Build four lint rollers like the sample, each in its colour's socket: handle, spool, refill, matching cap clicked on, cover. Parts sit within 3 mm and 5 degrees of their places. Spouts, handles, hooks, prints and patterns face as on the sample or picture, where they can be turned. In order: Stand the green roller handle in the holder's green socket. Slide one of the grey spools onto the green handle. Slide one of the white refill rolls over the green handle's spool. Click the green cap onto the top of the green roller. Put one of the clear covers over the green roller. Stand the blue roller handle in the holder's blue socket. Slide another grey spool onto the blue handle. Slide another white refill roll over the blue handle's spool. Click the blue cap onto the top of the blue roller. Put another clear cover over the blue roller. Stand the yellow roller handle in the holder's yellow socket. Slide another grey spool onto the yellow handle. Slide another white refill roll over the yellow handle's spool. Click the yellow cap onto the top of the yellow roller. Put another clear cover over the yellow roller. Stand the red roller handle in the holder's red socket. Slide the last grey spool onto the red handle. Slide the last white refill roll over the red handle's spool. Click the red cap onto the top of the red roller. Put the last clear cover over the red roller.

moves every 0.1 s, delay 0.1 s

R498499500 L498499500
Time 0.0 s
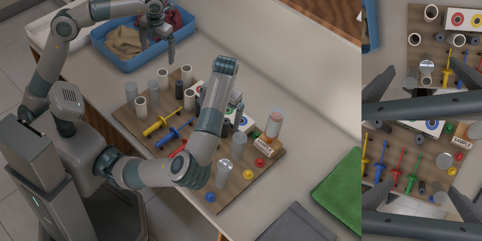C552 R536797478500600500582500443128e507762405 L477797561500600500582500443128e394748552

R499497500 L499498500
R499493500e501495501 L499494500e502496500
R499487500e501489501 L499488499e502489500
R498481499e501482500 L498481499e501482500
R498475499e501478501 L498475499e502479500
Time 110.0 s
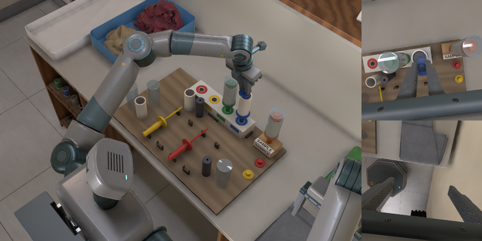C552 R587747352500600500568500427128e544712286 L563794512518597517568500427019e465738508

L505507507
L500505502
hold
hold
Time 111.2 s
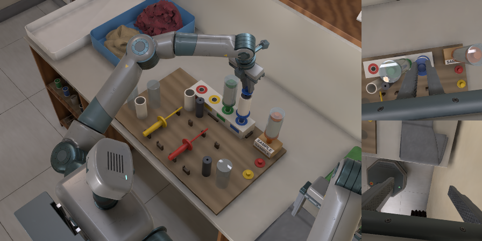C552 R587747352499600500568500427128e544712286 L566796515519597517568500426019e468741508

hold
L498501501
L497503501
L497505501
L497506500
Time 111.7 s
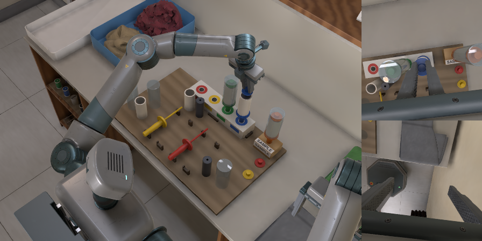C552 R587747352499600500568500427128e544712286 L566797515519597518568500427019e468741508

L498508500
L498510500
L498511500
L498511500
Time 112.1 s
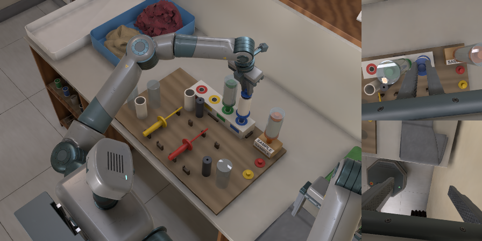C552 R587747352499600500568500427128e544712286 L565800515519597517568500427019e468743509

L498512500
L499512500
L498515500
L499518501
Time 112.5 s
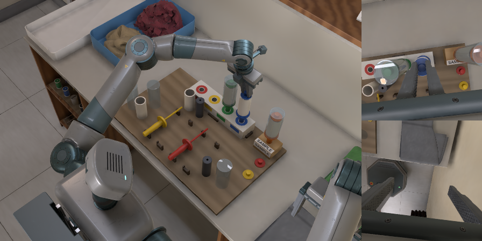C552 R587747352500600500568500427128e544712286 L565802515520596518568500427019e467744510

L499518502
L499516502
L499508502
L498502501
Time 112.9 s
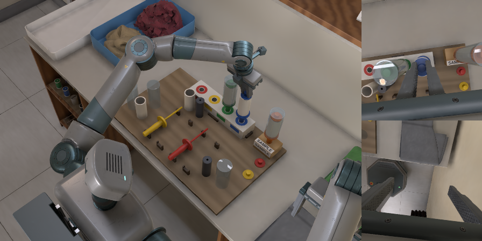C552 R587747352500600500568500427128e544712287 L565803515520596518568500427019e467744511

L498497501
L498493500
L498492500
hold
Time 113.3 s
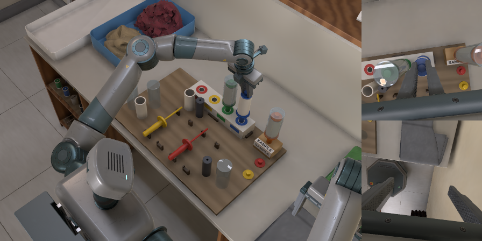C552 R588748353499600500568500427128e544712287 L566802516519597517568500427019e468744510

hold
hold
hold
L498499500
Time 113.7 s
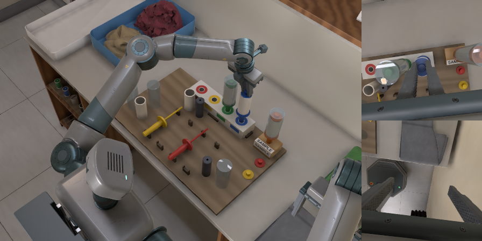C552 R587747352500600500568500427128e544712286 L565801515519597517568500426019e468744510

hold
hold
L498498500
L498500500
L498504500
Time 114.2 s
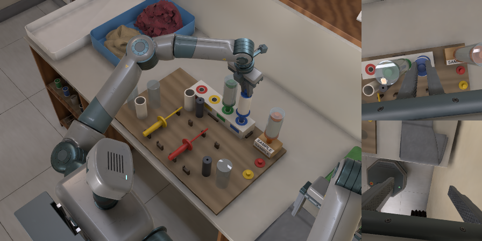C552 R587747352499600500568500427128e544712286 L565801515519597517568500426019e467743510

L498506500
hold
L498501500500500500513
hold
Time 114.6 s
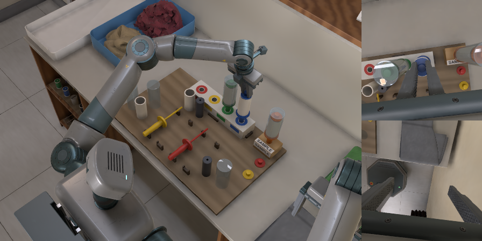C552 R587747352499600500568500427128e544712286 L565803515519597517568500426019e467744510

hold
hold
L496499498
L492497494
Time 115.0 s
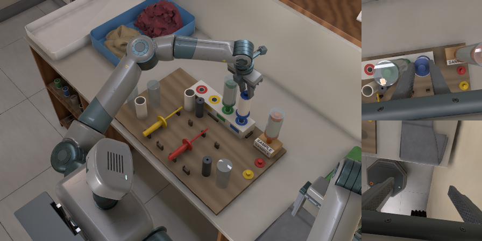C552 R587747352499600500568500427128e544712286 L565803515519597518568500426032e467744510

L485495487e490491502
L476492479
L471493468
L471498457501500499500
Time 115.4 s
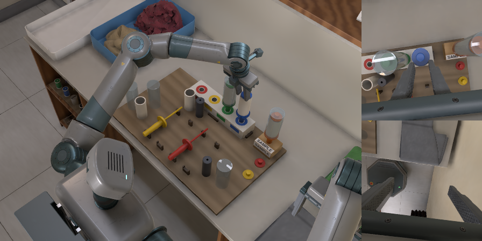C552 R587747352499600500568500427128e544712286 L560801510519596518568500426032e463741511

L476506449
L481512445501500499500
L484515443501500499537e505490490
L484516443501500498500
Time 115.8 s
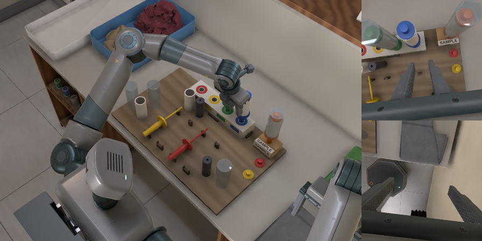C552 R587747352499600500568500427128e544712286 L552804492521596520568500427032e459737512

L484516443501500498500
L484516443501500498500
L485515443501500498500
L486516444e521491477
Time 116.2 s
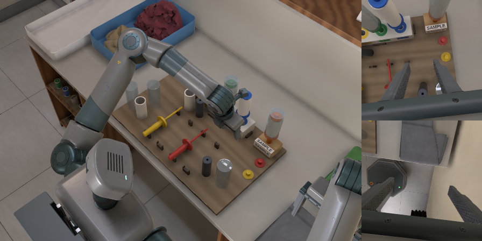C552 R587747352499600500568500427128e544712287 L547810471523595522568500427068e462733507

L487516448501500499500
L488517456
L490516468
L493514482
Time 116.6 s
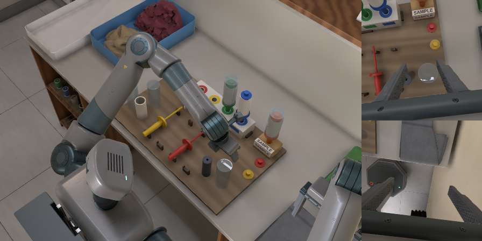C552 R587747352499600500568500427128e544712287 L543816453525594524568501427069e470730498

L496510492
hold
L499502499
hold
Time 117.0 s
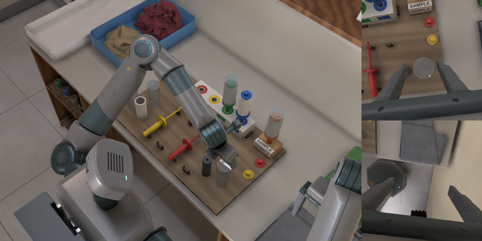C552 R587747352499600500568500427128e544712287 L542820450525594523568500427069e473731496

hold
L498499500500500499500
hold
hold
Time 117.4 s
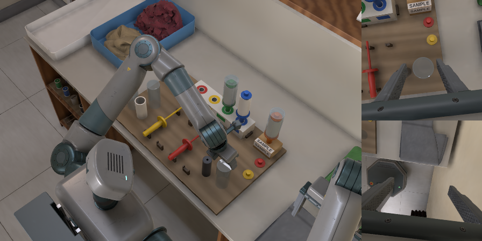C552 R587747352499600500568500427128e544712287 L542820450525594523568500427069e473731496

hold
L499503500
L499509499
L499519499
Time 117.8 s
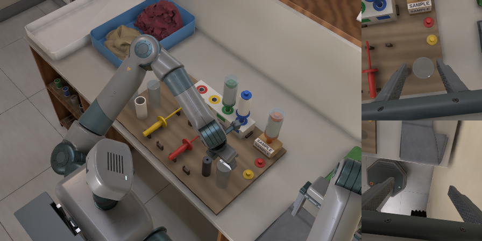C552 R587747352499600500568500427128e544712287 L542821450525594523568500427069e473731496

L499526499
L499526499
L499522500500501500500e509510499
L499515500e507507499
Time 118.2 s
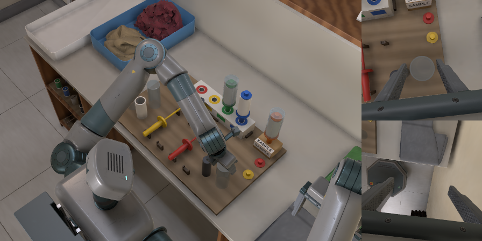C552 R587747352499600500568500427128e544712287 L542829449525594523568500427069e476735497

L498510500
L498505500
hold
L499500500
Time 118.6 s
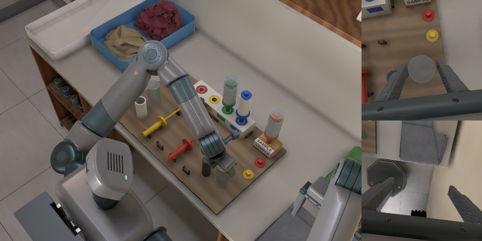C552 R587747352500600500568500427128e544712287 L542833449525594523568500426069e478737497

hold
L499499500500500500486
hold
hold
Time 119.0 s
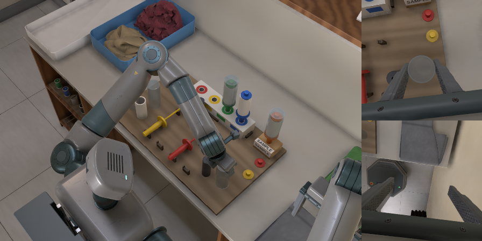C552 R587747352499600500568500427128e544712287 L542833449525594523568500426057e478737497

hold
L498495500500500500497
L498489500
L500475502
L501460505
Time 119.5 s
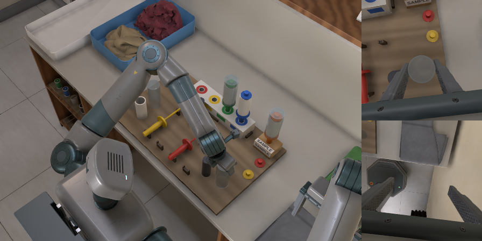C552 R587747352499600500568500427128e544712287 L542831449525594523567500426057e478737497

L503448513
L506443521e475479505
L509443531
L512446537
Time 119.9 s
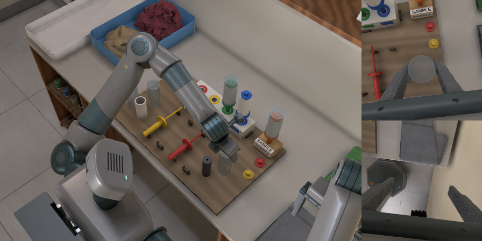C552 R587747352499600500568500427128e544712287 L544813455525594523567500426057e471730498

L514450542
L515452544
L516455547
L516457548e491496503
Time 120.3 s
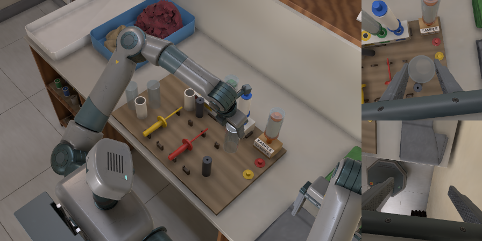C552 R587747352499600500568500427128e544712287 L550795470525594522567500426057e463727501

L516458550
L517459550
L517460551
L517461551
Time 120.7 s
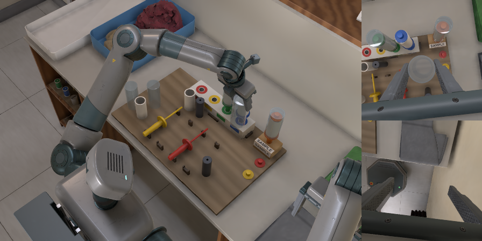C552 R587747352500600500568500427128e544712287 L556780488525594522567500426057e460726503

L517462551
L517465550
L515475546
L512490539
